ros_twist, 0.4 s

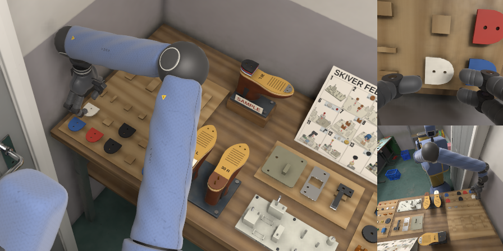R 762 201 56, 1 0 -100, -96 28 -1, 49, tips 0 -36 159, 15 35 160, -15 35 161. Base. Camera -167 -329 1384, 58 10 -81, 28 -96 8

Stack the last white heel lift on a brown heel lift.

twist: {linear: {x: 0.005, y: -0.003, z: -0.042}, angular: {x: -0.02, y: 0.01, z: 0.00}}
gripper: {position: 0.049}
thumb: {thumb_x: 0.000, thumb_y: 0.000, thumb_z: 0.000}
index: {index_x: 0.000, index_y: 0.000, index_z: 0.000}
middle: {middle_x: 0.000, middle_y: 0.000, middle_z: 0.000}
cmd_vel: {linear: {x: 0.000, y: 0.000}, angular: {z: 0.000}}
